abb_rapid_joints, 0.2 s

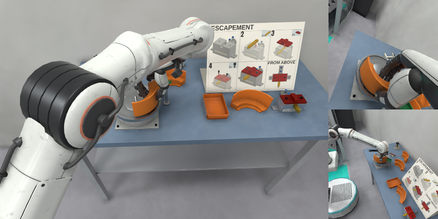R joints 27 45 62 6 100 -140, 685 -178 992, -1 2 -100, 28 96 2, 27, tips 20 43 176, 33 91 178, 9 91 178, -14 61 79, -31 59 72. Torso joints 522. Base. Camera 125 -276 1538, 67 6 -74, 8 -100 -1
MoveAbsJ [27.3,45.0,62.1,6.2,100.5,-140.0], vmax, fine, tool0;
g_MoveTo 26.9;
Set_thumb [20.3,43.2,175.8];
Set_index [33.2,91.4,177.6];
Set_middle [8.8,91.3,177.8];
Set_ring [-14.4,60.7,79.3];
Set_little [-31.0,59.4,72.4];
Set_torso [521.8];
Set_base [0.0,0.0,0.0];

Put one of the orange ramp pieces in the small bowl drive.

MoveAbsJ [27.4,45.3,62.0,6.2,100.5,-140.1], vmax, fine, tool0;
g_MoveTo 12.4;
Set_thumb [23.1,76.2,163.8];
Set_index [31.2,75.4,172.6];
Set_middle [7.8,73.5,170.5];
Set_ring [-14.9,60.6,79.4];
Set_little [-30.1,59.0,73.3];
